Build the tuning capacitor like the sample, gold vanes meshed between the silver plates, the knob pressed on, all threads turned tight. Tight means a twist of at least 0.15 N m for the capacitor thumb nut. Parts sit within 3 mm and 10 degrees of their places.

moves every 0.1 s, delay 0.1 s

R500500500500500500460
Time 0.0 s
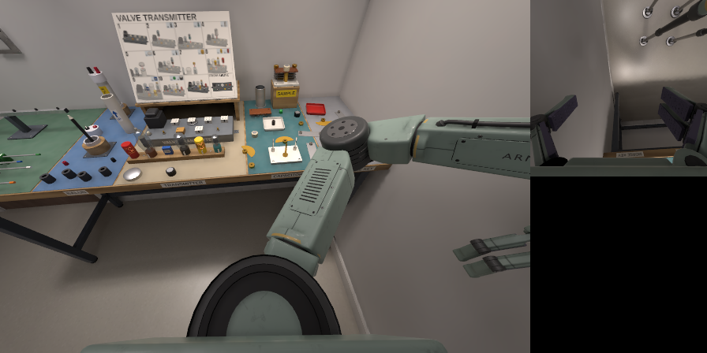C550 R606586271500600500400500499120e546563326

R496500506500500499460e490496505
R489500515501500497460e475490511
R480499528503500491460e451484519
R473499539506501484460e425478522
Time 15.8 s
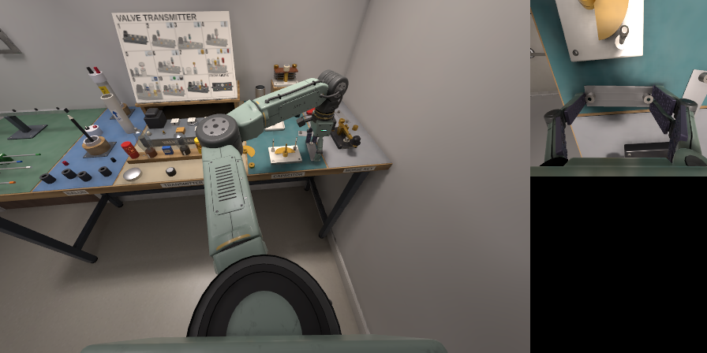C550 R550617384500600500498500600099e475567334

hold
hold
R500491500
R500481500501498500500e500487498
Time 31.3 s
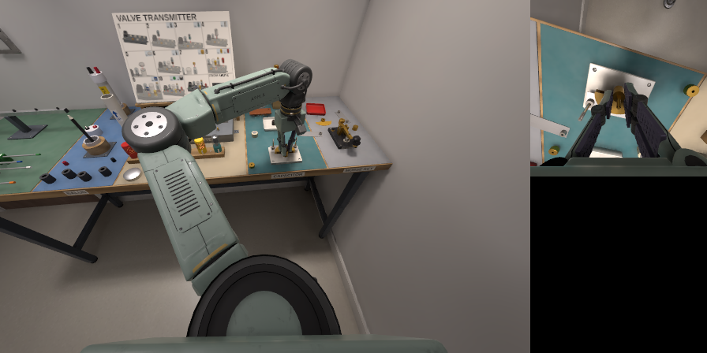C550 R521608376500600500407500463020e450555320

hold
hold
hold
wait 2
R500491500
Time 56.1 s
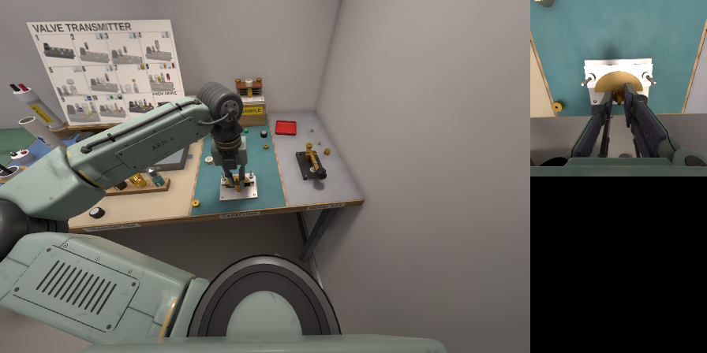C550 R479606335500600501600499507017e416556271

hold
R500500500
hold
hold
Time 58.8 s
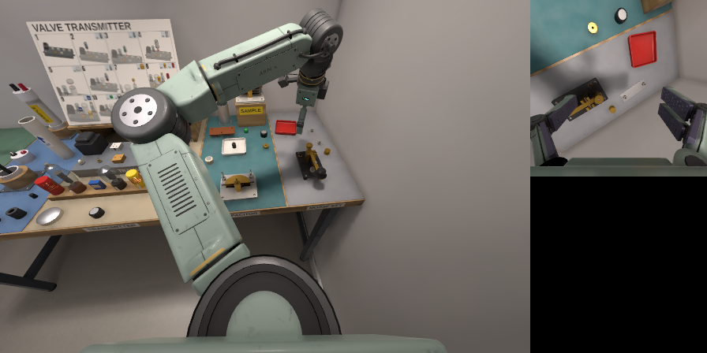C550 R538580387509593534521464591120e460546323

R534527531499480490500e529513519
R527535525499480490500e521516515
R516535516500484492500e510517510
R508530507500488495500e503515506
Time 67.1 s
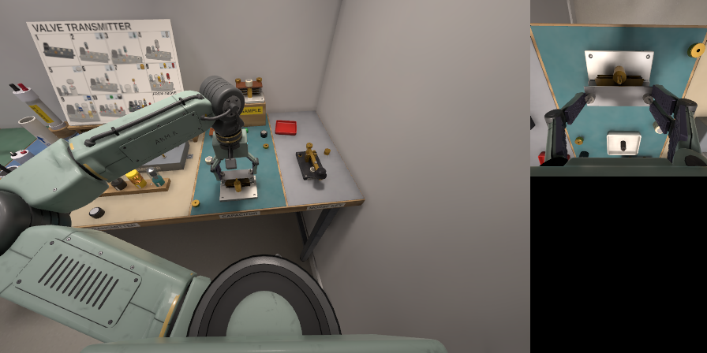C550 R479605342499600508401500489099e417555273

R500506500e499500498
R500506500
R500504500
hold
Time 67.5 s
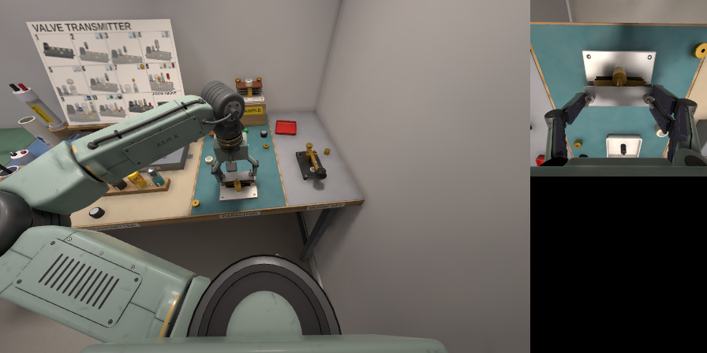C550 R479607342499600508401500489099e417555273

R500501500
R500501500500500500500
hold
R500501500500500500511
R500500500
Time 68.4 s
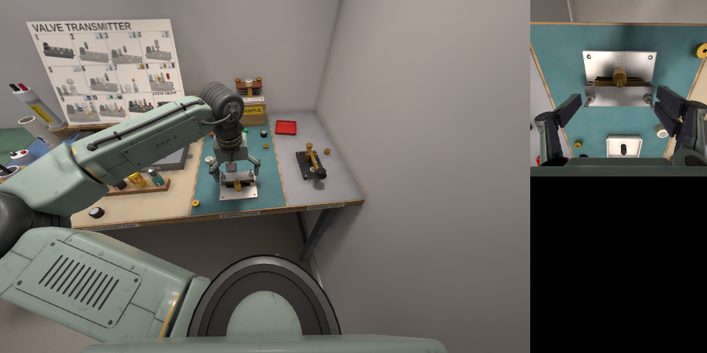C550 R479607342499600509401500489110e417555272

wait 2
R500490500
R500480500
R500471502501500500500
R498467507503500501510e505482499
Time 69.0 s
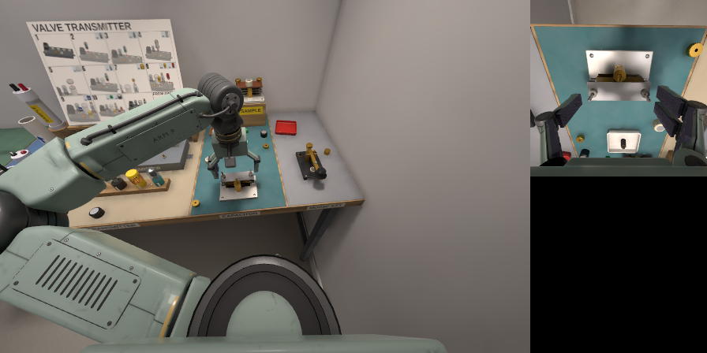C550 R479599342499600509401500489110e417553272

R493466522509500503500
R488468538514499504500
R485478549515499504500
R484487555513500504500e506497516
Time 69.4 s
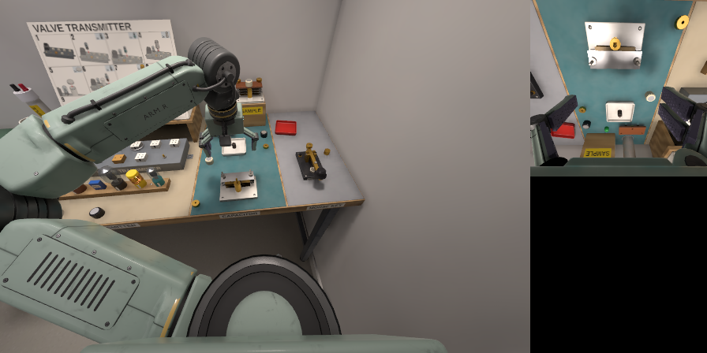C550 R475587357494597525401497488120e420548275

R483496556509500503500e508499521
R483499557e511502528
R483501558503500501500e513504532
R483501557503500501500e514505532
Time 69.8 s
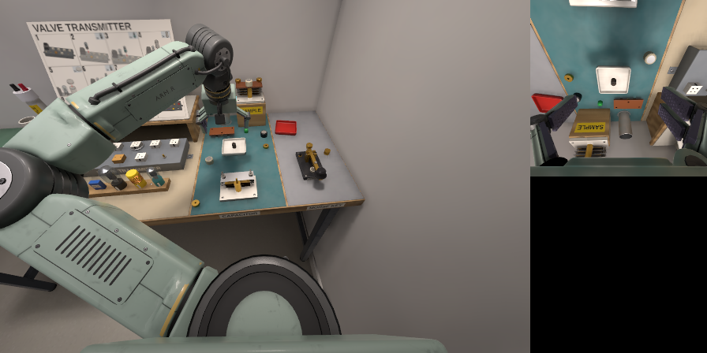C550 R468585380492594533401496488120e424548286

R483505556503500501500e515507532
R483511555503499502500e517510533
R484523550503499502500e514514527
R487532541
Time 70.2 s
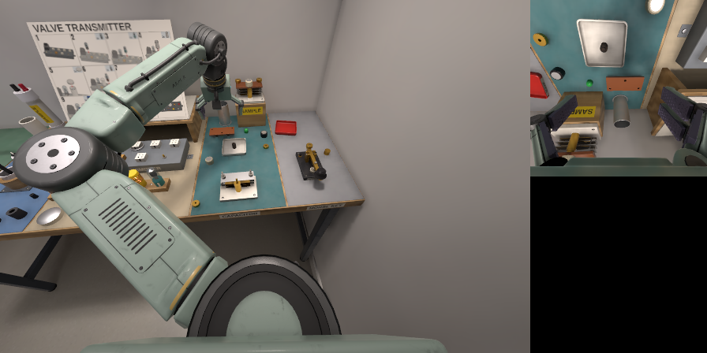C550 R461590403491593535401495487120e431552300

R491535527502500501500
R496531513502500501500
R499521505
R500513501
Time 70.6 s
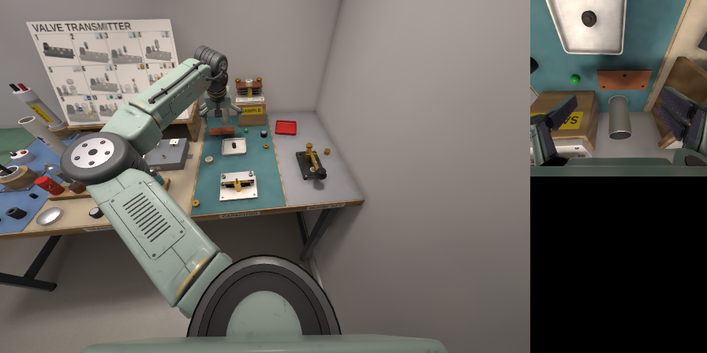C550 R458602410490592537401494487120e433559304

hold
hold
hold
hold
hold
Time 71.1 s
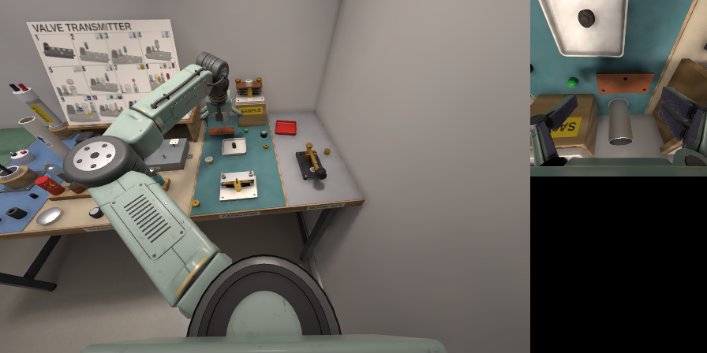C550 R458603410490592537401494487120e432560304

R497505502493500498500
R494510504486500496500
R493514507481501495500e530502532
R493515506480501495500e537503536
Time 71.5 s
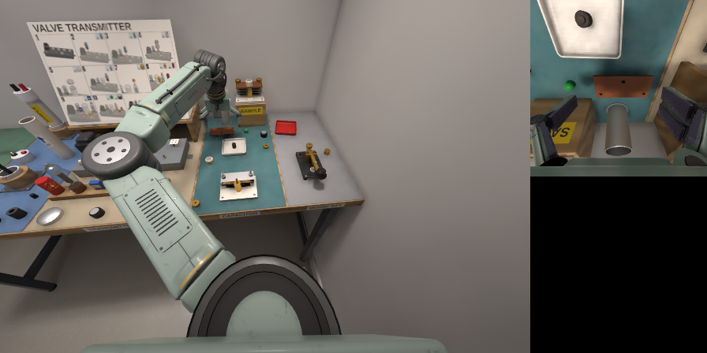C550 R456607412495598521401497488120e439561312

R494516505482501496500e540506535
R495518504486500497500
R496517502492500498500
R498514500
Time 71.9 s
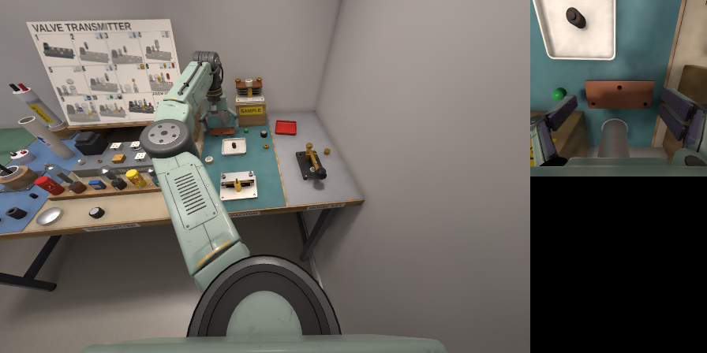C550 R454614414501600500401501490120e453564324

R499509499
R500506500
hold
hold
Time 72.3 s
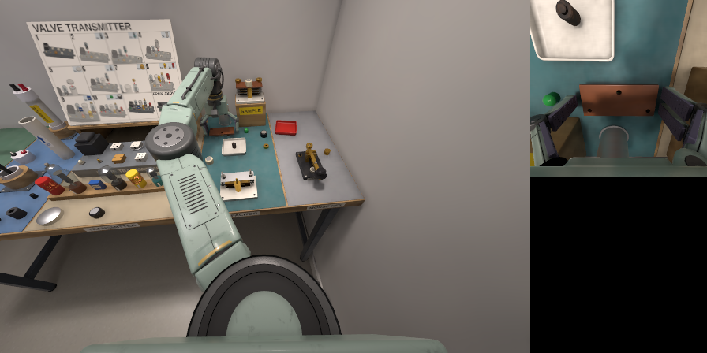C550 R454617414500600500401500490120e453566324

hold
R499500500500500500473
R500500500
hold
hold
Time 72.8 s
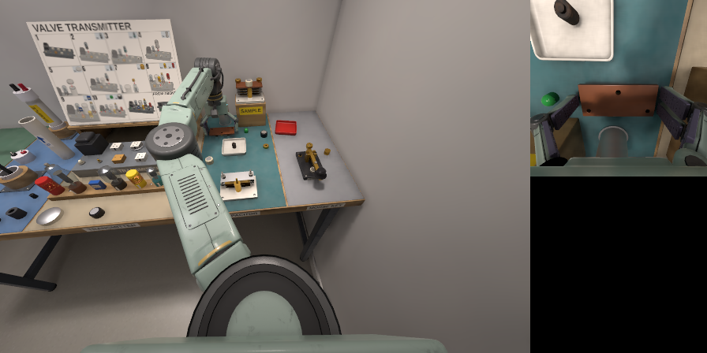C550 R454617414500600500401500490110e453566324

hold
hold
hold
hold
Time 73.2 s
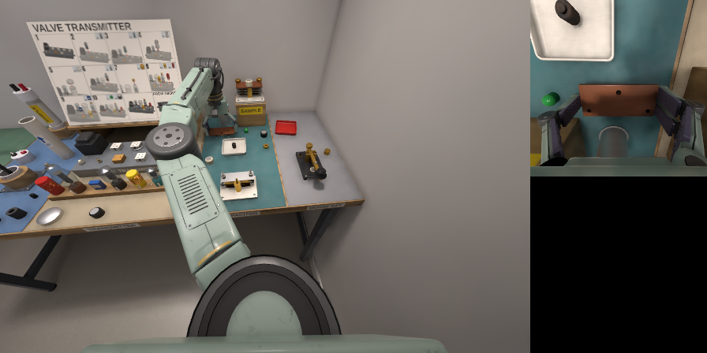C550 R454617414500600500401500490107e453566324

hold
hold
R500490500
R500479500501500500500
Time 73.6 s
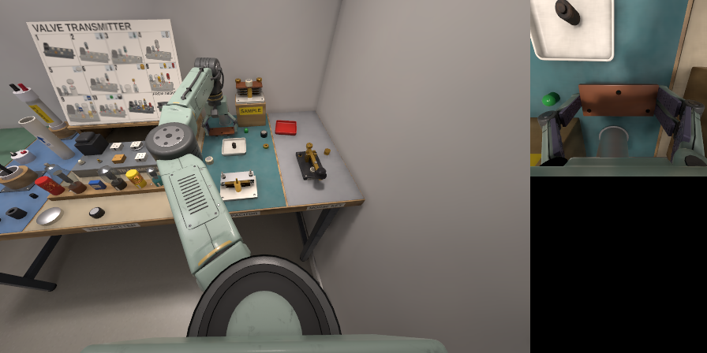C550 R454616413500600500401500490107e453565324

R500465498506500502500
R501457496512500504500e473476475
R503455490518500505500e460474461
R505459484521500505500e457477454
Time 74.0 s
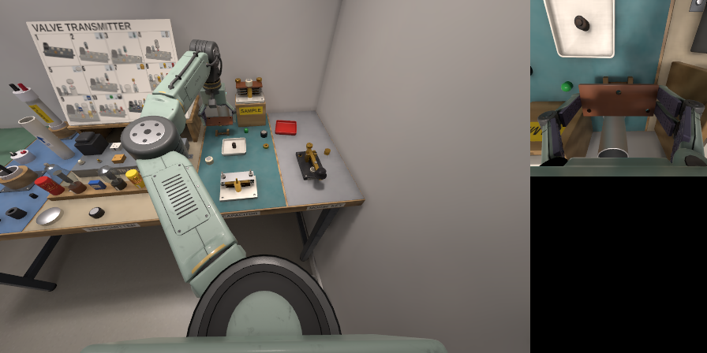C550 R455599412495599516401496489107e443556314

R509463474519500505500
R513469462512500502500
R517478453505500500500e475488459
R518489447e481489464
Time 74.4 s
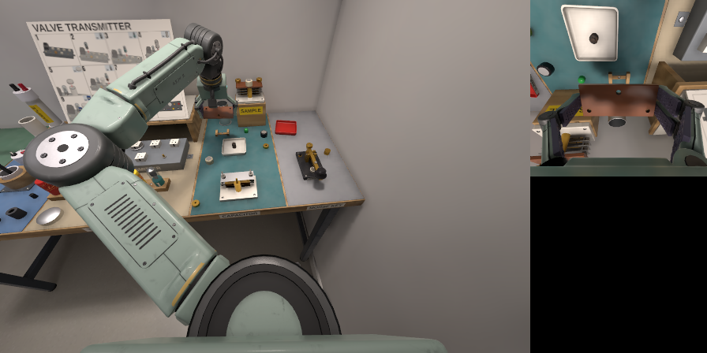C550 R460586397490593536401494488107e429549295

R518497446498500499500e484492467
R518500445497500499500e486495468
R519501443496500499500e487496468
R519501444496500498500e489497470
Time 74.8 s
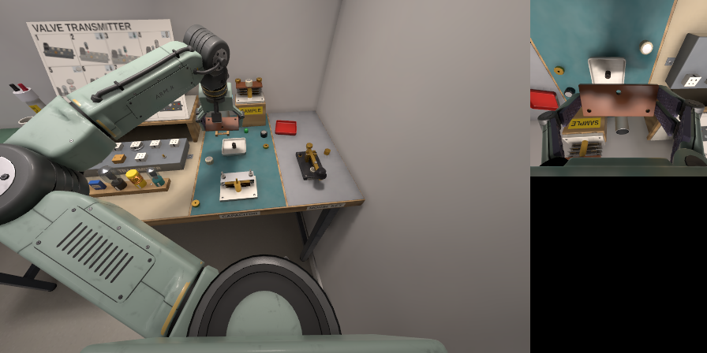C550 R468585373490593534401494488107e422546280

R519501444493500497500e492497474
R518504444487500496500e496498484
R518510445481500495500e498500493
R517517451478500494500e498503500
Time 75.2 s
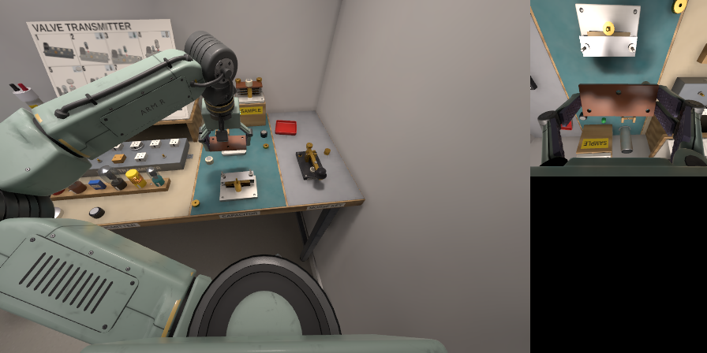C550 R475587349495598519401497488107e420545271

R513523461481500495500e498507503
R508525477488501497500e497510503
R504522490494500498500
R501514498
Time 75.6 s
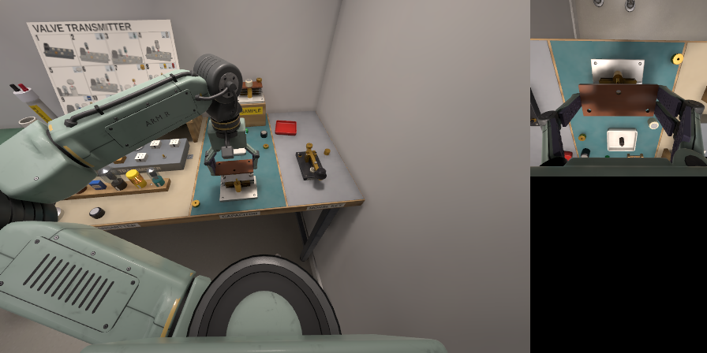C550 R479597338499600501401499489107e419549272

R500507501
hold
R500500500
hold
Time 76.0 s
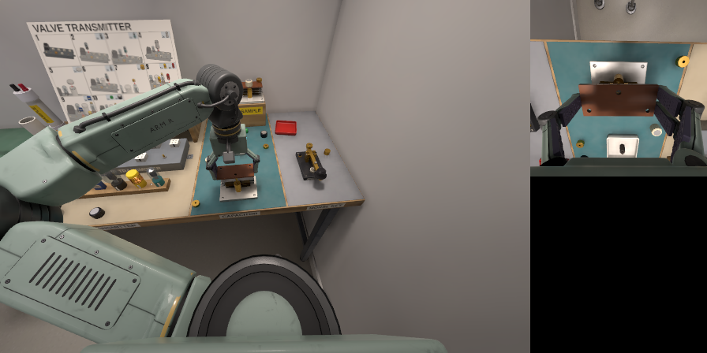C550 R479599338500600500401500488107e418550272

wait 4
R500501500
R500503500499501500500
R500504500
R500505500
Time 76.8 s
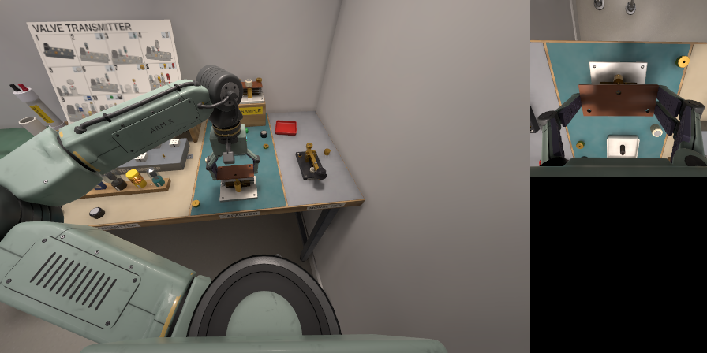C550 R479600338500600499401500489107e418550273

R500505500
R500506500
R500505500
R500505500
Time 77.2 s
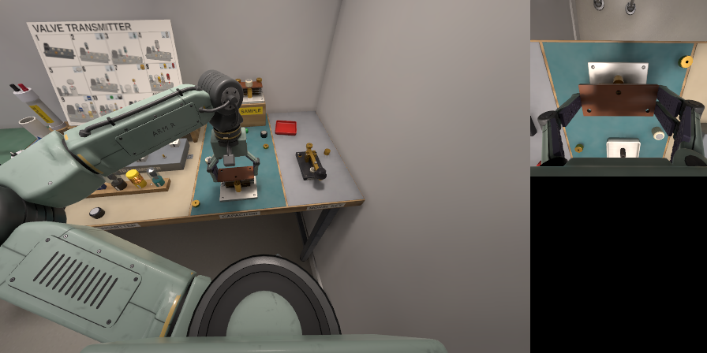C550 R479602338500600499401500489107e418552273

R500505500
R500506500
R500506500
R500505500
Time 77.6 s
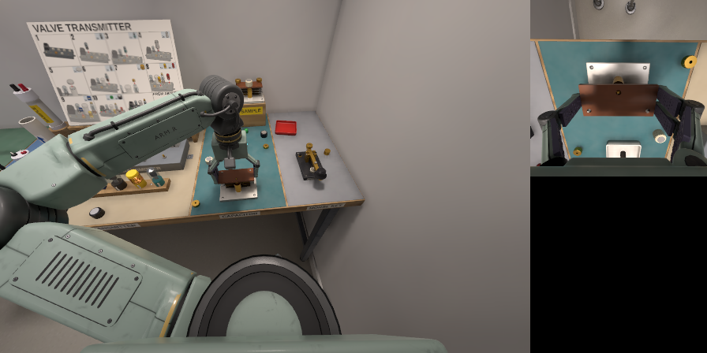C550 R479605338500600499401500489107e418553273

R500505500
R500505500
R500504500
hold
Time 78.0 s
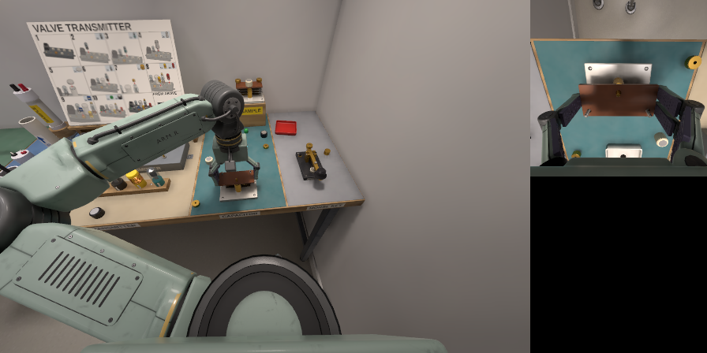C550 R479607338500600500401500489107e417554273

R500501500500500500500
hold
hold
R500501500500500500510
R500500500
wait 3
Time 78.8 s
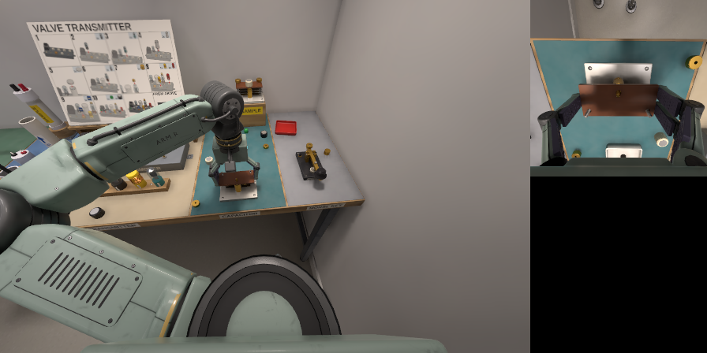C550 R479607338500600500401500489108e417554273

hold
hold
hold
R500490500e502493499
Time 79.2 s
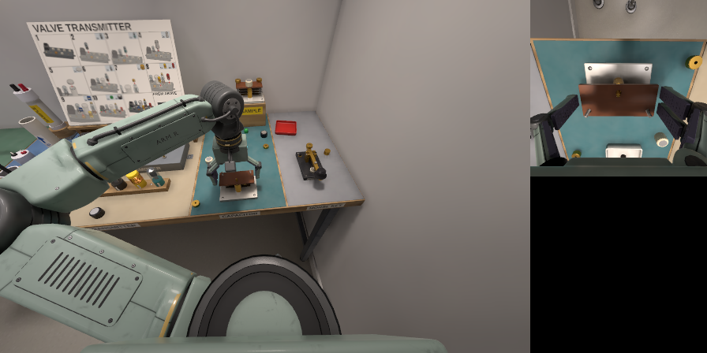C550 R479607338500600500401500489117e417554273

R499479499501500500500e502488495
R491471494506498502500e499486480
R481472486511496504460e495490462
R468478476516495507460e491498440
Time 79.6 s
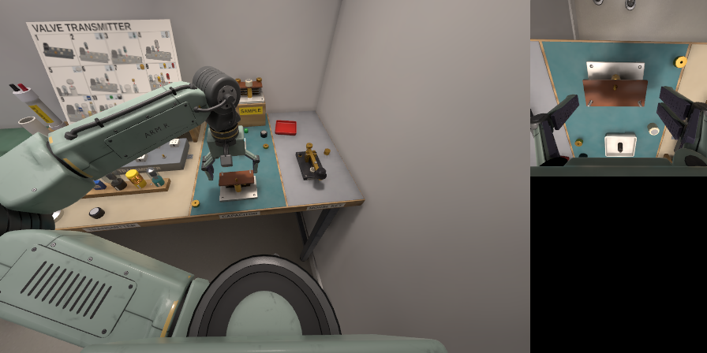C550 R475596335497600508401498486116e417549264

R458489469517494508460e492509427
R454499465511493508460
R457506466503493506460
R468513475501495503460
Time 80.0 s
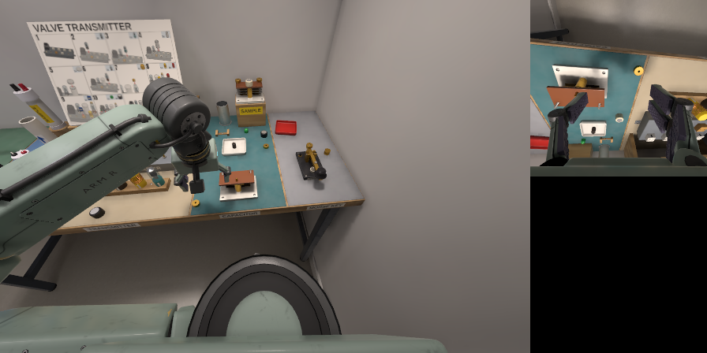C550 R457594322485596524403491476086e414555236

R479517484501496502464
R490514492
R497509497500499501500
R499505500500499500500
